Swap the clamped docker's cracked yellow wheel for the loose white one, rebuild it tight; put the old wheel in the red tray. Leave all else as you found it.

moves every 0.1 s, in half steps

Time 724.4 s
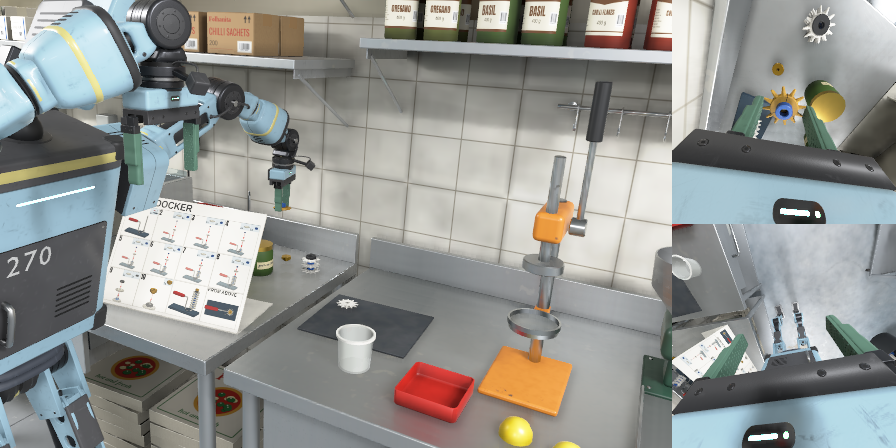C517 R437551470500600500456500410110e382532428 L466626694499600500474499403056e428537637

L560526441
L556524437500504497500
L550522434
L546520433500502500500
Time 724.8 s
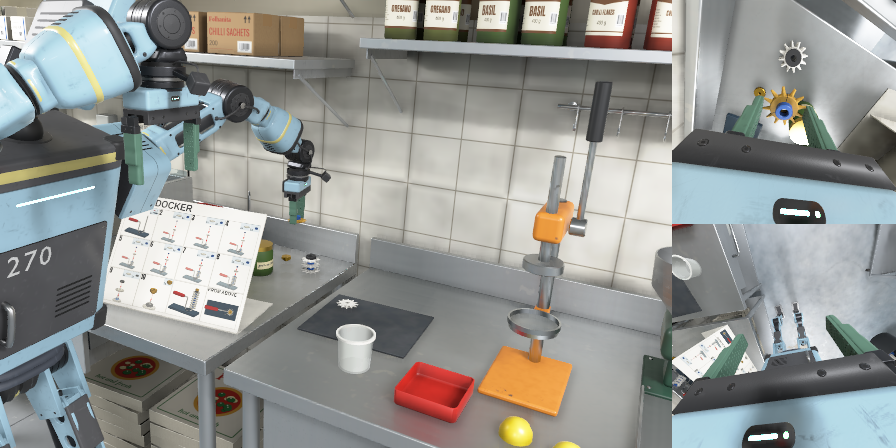C517 R437551470500600500456500410110e382532428 L478632680500600500472500404056e435538630

L540518427500502500500
L536516423
L532512418499502499500
L528510417500504500500
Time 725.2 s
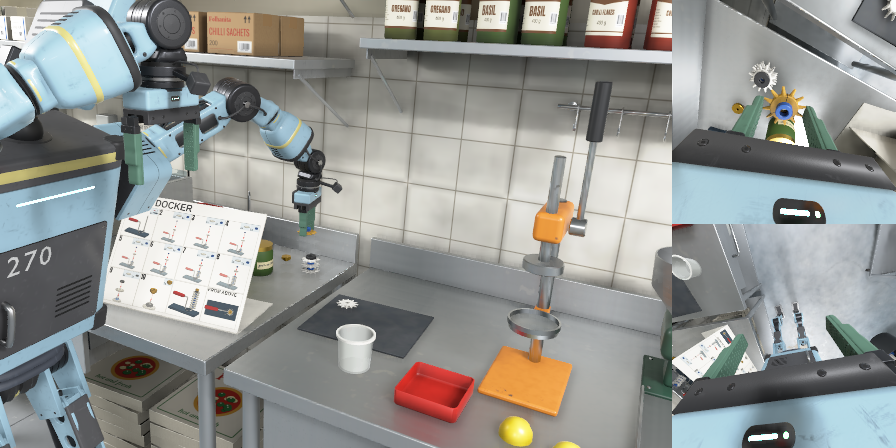C517 R437551470500600500456500410110e382532428 L486636664500600500471500404056e440535622

L526510415
L526512415499502501500e509490472
L526512415497502500500e497490491
L526510415499502499500e494490497
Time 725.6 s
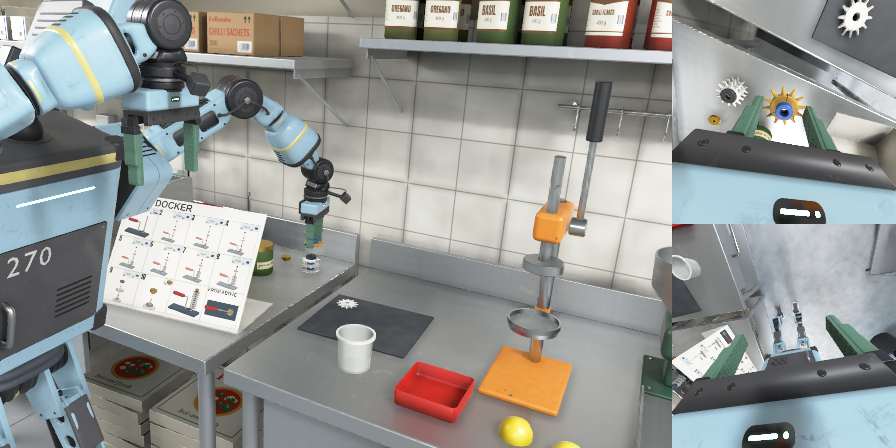C517 R437552469500600500456500410110e382532428 L491638645499600500469500405056e442533615

L525510414e500494492
L525510414500504500500e507498482
L526512415e514502472
L526510415e517504469
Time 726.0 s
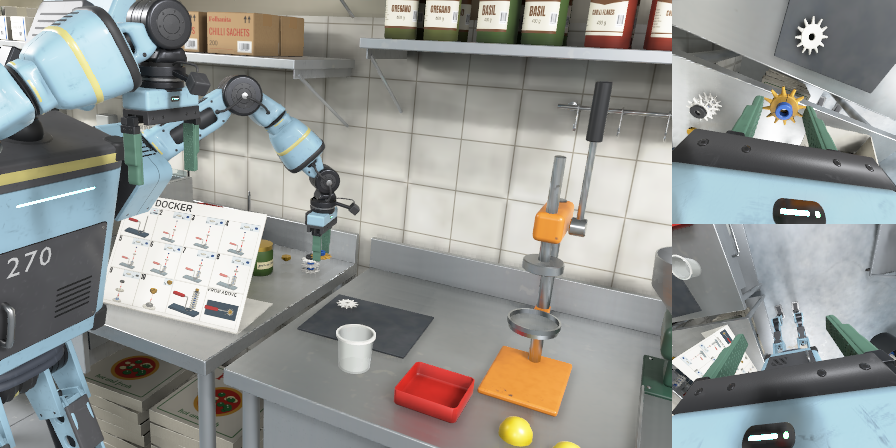C517 R437551470500600500456500410110e382532428 L497641626500600500467500406056e444532611

L526512415499502499500e519506465
L526510415499504499500e516506468
L523510415e517510469
L525512417500502500500e519514470
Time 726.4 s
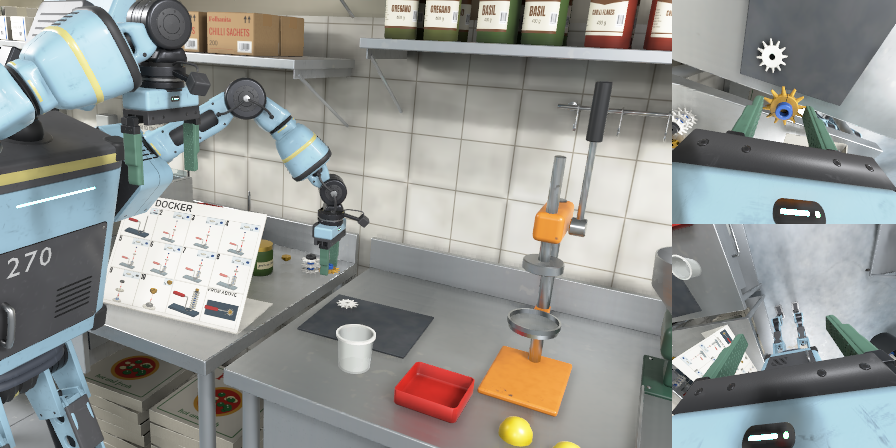C517 R437551470500600500456500410110e382532428 L502643608500600500465500406056e448534603

L522520425e521522476
L518532438499502499500e521528485
L512554461e524538488
Re504504499 L509566480e527546490
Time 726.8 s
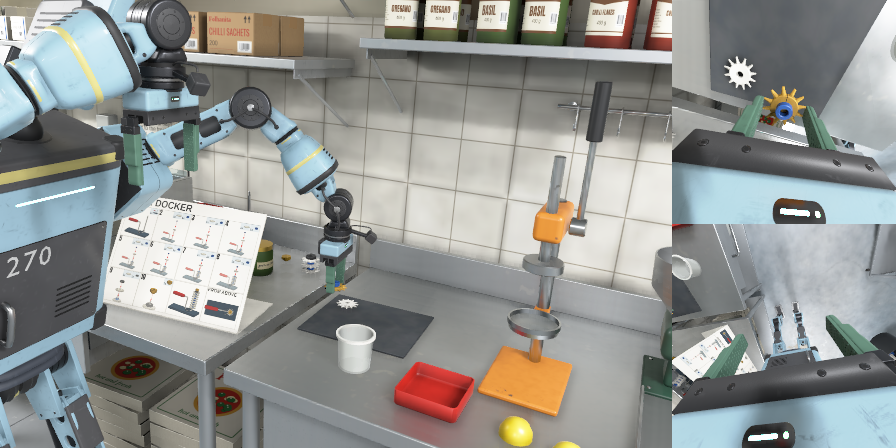C517 R437552469500600500456500410110e382532428 L506650595500600500464500407056e452540599

L503566492e521544493
L501550499e516536499
L500536500500502500500e511528497
L497530503e509522497
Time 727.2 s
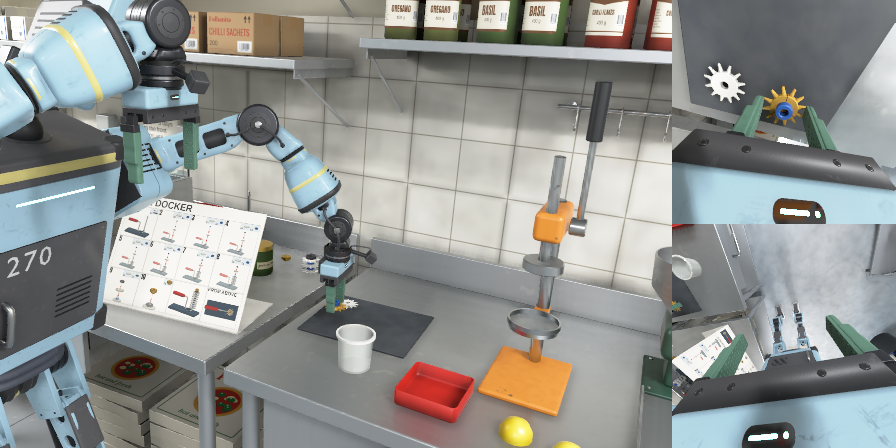C517 R436551470500600500456500410110e382532428 L506663594499600500463500407056e456549597

L501510499e501506501
L500502500
hold
hold
